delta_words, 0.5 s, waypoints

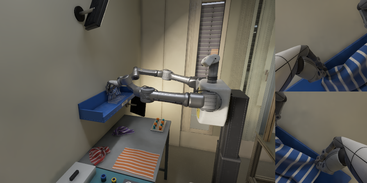R -213 391 1577, -47 87 16, -82 -50 27, 0, tips 17 44 134, 27 50 134, 7 54 136, -11 52 132. L -276 391 1397, -47 87 16, 82 50 -28, 0, tips 18 -45 134, 26 -56 136, 6 -55 133, -11 -52 131. Base. Camera 831, 0 28 96, 100 1 0

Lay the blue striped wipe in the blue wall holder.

R right 41 down 37 near 18 tipnear 2 tipright 5t502521491i495490495m500492496r500500500 L right 38 down 38 near 19 tipnear 1 tipright 5t502479491i495517493m500501499 B500500500
